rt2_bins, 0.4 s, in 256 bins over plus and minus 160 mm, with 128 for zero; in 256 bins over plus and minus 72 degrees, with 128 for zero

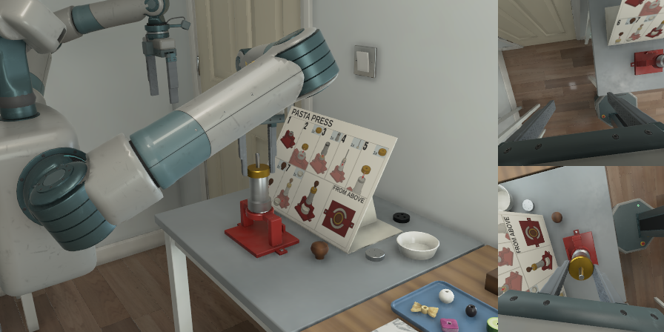R 574 19 194, 0 0 -100, -92 38 0, 57. L 517 425 320, 0 0 -100, 0 -100 0, 128. Base. Camera -90 -999 651, 50 80 -35, 84 -54 -4

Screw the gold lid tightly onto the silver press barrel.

0 128 128 128 128 129 44 161 128 128 128 128 128 128 0 128 128 128
